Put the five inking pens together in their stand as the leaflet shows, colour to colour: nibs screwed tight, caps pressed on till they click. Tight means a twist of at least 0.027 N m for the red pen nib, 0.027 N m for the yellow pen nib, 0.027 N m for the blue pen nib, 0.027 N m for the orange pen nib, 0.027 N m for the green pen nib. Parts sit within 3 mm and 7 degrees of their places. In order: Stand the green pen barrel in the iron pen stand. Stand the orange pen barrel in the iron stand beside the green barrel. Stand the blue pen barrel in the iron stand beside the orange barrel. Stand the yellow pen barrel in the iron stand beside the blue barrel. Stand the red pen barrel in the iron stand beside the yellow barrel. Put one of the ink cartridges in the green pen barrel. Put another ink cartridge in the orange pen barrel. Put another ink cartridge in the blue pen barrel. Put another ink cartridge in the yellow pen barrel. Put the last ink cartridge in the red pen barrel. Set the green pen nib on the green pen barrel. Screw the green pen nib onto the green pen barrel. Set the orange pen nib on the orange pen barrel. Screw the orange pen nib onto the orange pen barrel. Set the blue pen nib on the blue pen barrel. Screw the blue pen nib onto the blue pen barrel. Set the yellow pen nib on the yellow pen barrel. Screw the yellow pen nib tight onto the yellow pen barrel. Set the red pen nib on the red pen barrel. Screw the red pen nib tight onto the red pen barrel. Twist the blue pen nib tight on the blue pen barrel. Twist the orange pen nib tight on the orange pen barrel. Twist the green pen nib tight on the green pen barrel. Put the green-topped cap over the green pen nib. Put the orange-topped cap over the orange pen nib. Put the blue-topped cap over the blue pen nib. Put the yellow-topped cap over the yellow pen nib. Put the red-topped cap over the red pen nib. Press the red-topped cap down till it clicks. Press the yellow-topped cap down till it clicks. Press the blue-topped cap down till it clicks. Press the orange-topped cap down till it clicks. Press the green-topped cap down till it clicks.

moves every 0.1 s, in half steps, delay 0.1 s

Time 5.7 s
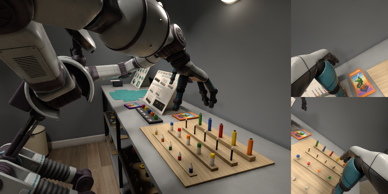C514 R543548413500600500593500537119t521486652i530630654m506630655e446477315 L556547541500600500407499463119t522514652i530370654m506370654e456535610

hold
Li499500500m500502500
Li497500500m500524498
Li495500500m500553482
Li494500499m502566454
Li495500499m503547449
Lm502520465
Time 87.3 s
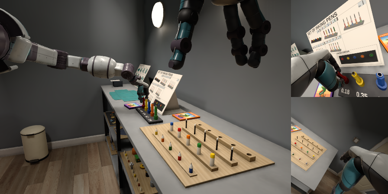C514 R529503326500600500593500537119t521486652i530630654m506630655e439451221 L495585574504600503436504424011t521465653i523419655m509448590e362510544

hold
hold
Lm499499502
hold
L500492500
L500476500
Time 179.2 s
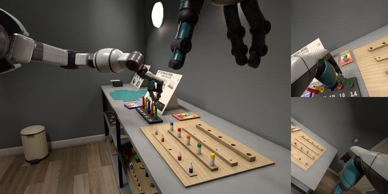C514 R529503326500600500593500537119t521486652i530630654m506630655e439451221 L514568515503600501416503446000t522458653i524431655m509444579e381510542

L500502500505500497500
L500504498511500493500
L498508498511500493500
L500512500507500495500t501489497
L500514502
L500514500
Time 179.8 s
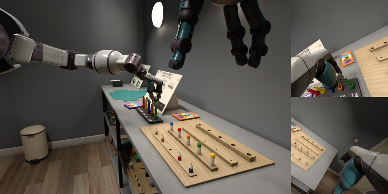C514 R528503326500600500593500537119t521486652i530630654m506630655e439451221 L514569515507600507416510446000t522458653i524431655m509444579e380512542

L500510500
L500512500
L500512500
L500512500
L500510500
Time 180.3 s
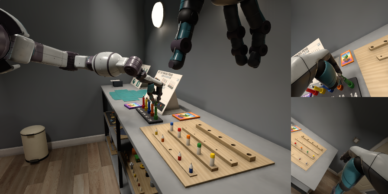C514 R529503326500600500593500537119t521486652i530630654m506630655e439451221 L514572515507599507416510446000t521458653i524431655m509444579e380513542

L500508500
L500508500
hold
L500504500
hold
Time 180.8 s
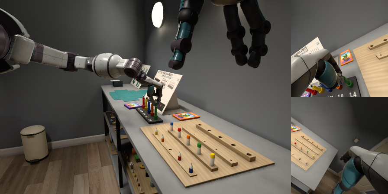C514 R529503326500600500593500537119t521486652i530630654m506630655e439451221 L514574515507599507416510446000t521458653i524431655m509444579e380514541

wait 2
Lt501496499i501504499m500500501
Lt500504500i501496500m500500503
Lt500505500i501496500m500500504
Li500496500
Li499498500m500500503
Lt501501500
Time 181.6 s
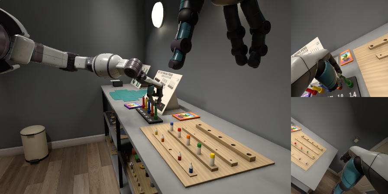C514 R529503326500600500593500537119t521486652i530630654m506630655e439451221 L514574515507599507416510446007t521462653i525427655m509444583e380514541

Lt501499500i499501500m500500502
Lt501495499i500505499
Lt501489498i501510498m500500501
Lt502487498i502513498m500500501
Lt499489498i502512497
Lt498489498m500500501
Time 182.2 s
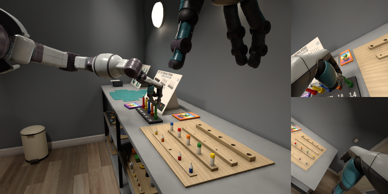C514 R529503326500600500593500537119t521486652i530630654m506630655e439451221 L514574515507599507416510446000t522458653i525431656m509444585e380514541

hold
Lt499488497i503511496
Lt499487497i504512496
Lt499486497i504512496m500500501
Li503513497
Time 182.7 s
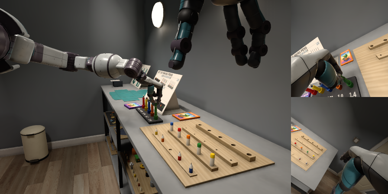C514 R528503326500600500593500537119t521486652i530630654m506630655e439451221 L514574515507599507416510446000t517456653i528432655m509444586e380514541

Lt501487498
Lt502487498i500513496
Lt497498500i503503499
Lt495500499i505500499
Lt496501500i504498500
